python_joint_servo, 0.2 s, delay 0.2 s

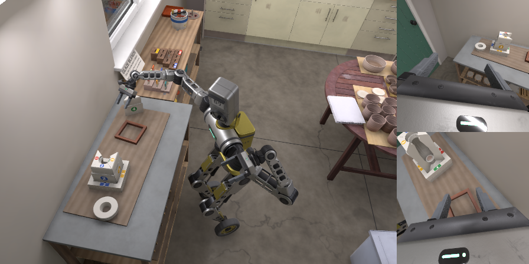R joints 105 75 -97 69 -59 65 -45, 545 -473 263, 59 39 -71, 56 -83 0, 60. L joints 112 126 -23 141 -52 85 12, 183 335 462, 93 -4 -36, -14 -96 -25, 110. Torso joints 372. Base. Camera 622 979 1613, -26 -60 -75, -94 35 4
right.servo_j([1.840, 1.315, -1.700, 1.211, -1.026, 1.126, -0.787])
right.gripper.move(0.060)
left.servo_j([1.957, 2.202, -0.398, 2.453, -0.906, 1.480, 0.205])
left.gripper.move(0.110)
torso.move(0.372)
base.move(0.000, 0.000, 0.000)

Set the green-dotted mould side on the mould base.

right.servo_j([1.846, 1.348, -1.703, 1.176, -1.092, 1.177, -0.765])
right.gripper.move(0.064)
